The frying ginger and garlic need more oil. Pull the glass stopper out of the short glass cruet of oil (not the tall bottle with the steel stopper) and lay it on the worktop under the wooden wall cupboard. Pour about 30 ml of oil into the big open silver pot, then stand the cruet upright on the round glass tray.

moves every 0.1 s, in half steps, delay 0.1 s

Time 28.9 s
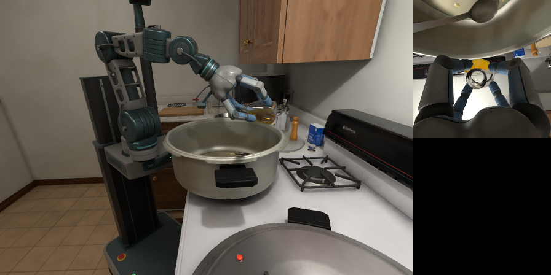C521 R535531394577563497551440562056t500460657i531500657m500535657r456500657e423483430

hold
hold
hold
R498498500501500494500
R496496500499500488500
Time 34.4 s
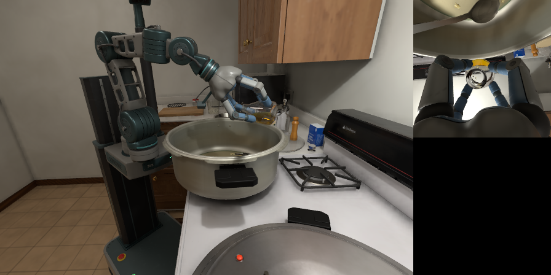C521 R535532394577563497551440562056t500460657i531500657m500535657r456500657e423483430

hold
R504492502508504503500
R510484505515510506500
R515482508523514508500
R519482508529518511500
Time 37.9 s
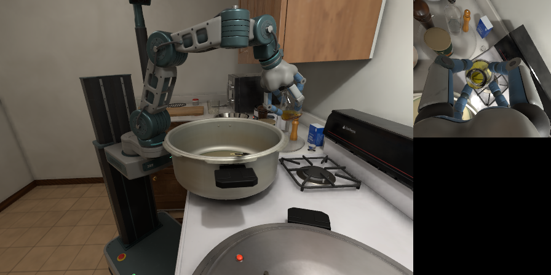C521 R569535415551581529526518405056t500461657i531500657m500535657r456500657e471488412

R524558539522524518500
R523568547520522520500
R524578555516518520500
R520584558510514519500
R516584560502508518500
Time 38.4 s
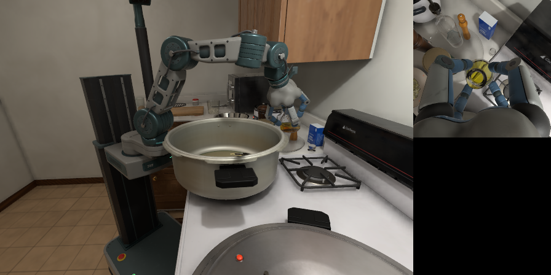C521 R576552427543583535501538408056t500461657i531500657m500535657r456500657e481492416

R512580562497500514500
R506562553493496509500
R502544538491494507500
R499528526494494503500
R500524518496496504500
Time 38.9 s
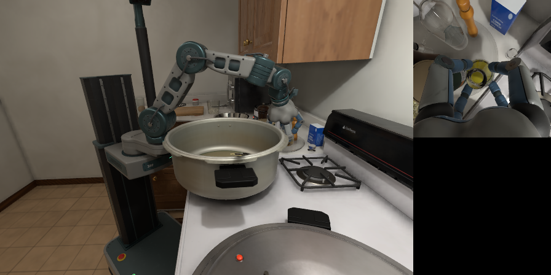C521 R578571441533589533496536407056t500461657i531500657m500535657r456500657e490495423

R503520512496498502500
R503518508496500502500
R500512504
hold
hold
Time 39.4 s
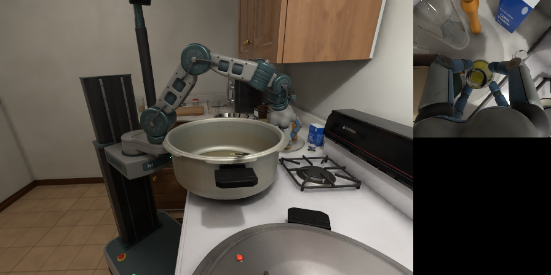C521 R579576444530590530497533406056t500460657i531500657m500535657r456500657e492496426

hold
R500502500t500512496i483500493m500482493r518500495
Rt500501500i499500500m500500501r499500500
Rt500498500i502500500m500502500r498500500
Rt500496500i504500500m500504500r496500500
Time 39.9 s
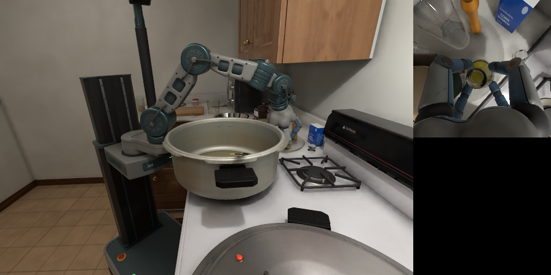C521 R579576444530590530497533406057t500460657i532500657m500536657r455500657e492496426

Rt500493500i513500499m500510499r494500500
Rt500493500i516500499m500511499r493500500
Rt500497500i512500500m500508500r498500500
Ri505500500m500503500r504500500
Rt500501500
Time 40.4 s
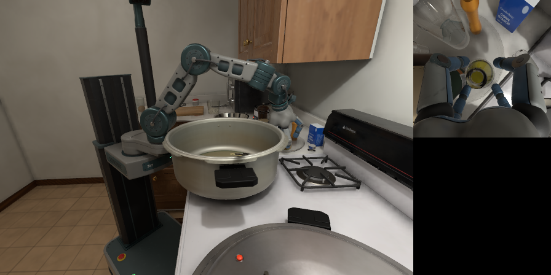C521 R579577444530590530497533406076t500452657i546500657m500547657r448500657e492496426

hold
R498492500502500498500
R496480496504500496500
R491464489511500491500
R486450480516500486500
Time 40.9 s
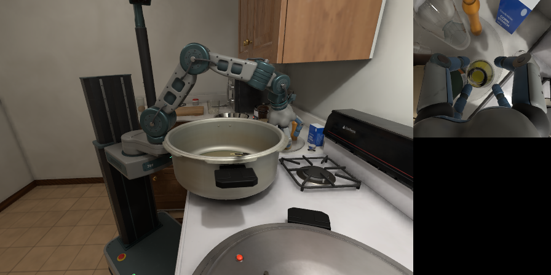C521 R578575444532589532497534406076t500452657i547500657m500547657r453500657e491495425

R483440472518502484500
R482436462518502484500
R485436454515506488500
R485432448513512491500
R483428454509516493500
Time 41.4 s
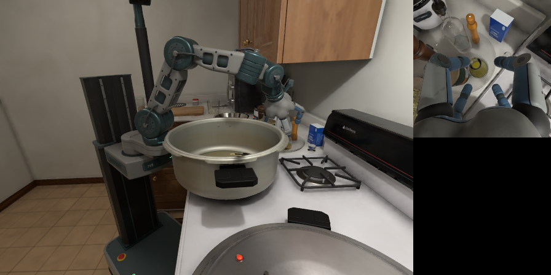C521 R575559436544579542500547412076t500452657i547500657m500547657r453500657e480491417

R476426459507520495500
R465428468505522494500
R455430473505524494500
R448440480503522494500e418476513
R449456487500518496500
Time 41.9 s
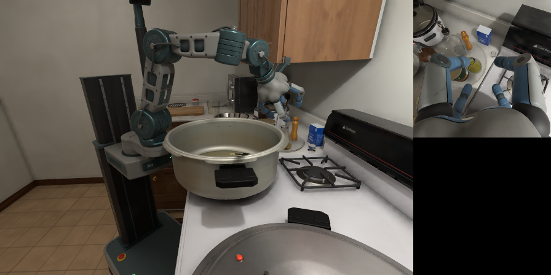C521 R567539425557573537487553416076t500452657i547500657m500547657r453500657e465485417

R462474494500512498500
R484490498
hold
hold
hold
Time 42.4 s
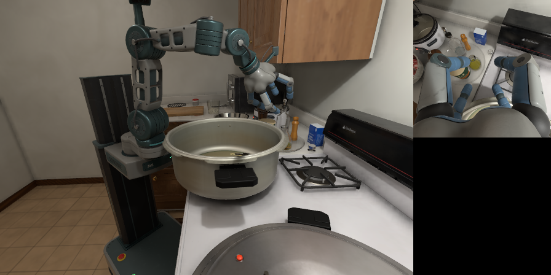C521 R559533423562572532480554418076t500452657i547500657m500547657r453500657e453482420

hold
hold
hold
hold
hold
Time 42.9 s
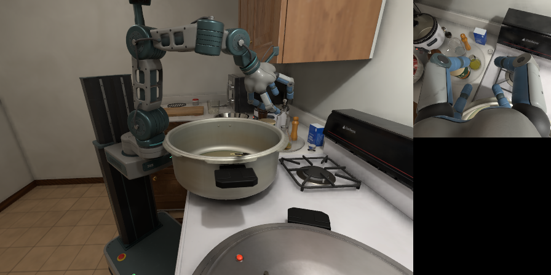C521 R559533423562572532480553418076t500452657i547500657m500547657r453500657e454482420

hold
hold
hold
hold
hold
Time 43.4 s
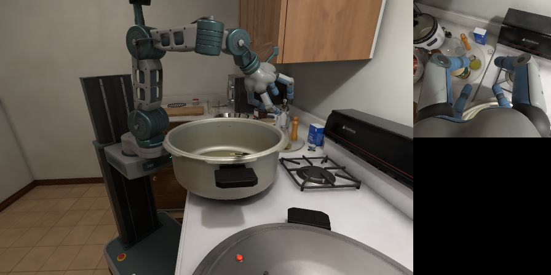C521 R559533423562572532480553418076t500452657i547500657m500547657r453500657e454482420

hold
hold
hold
hold
hold
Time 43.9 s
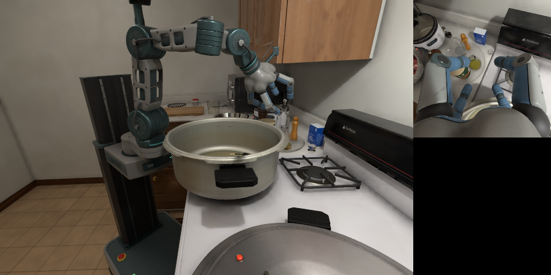C521 R559533423562572532480553418076t500452657i547500657m500547657r453500657e454482420

done
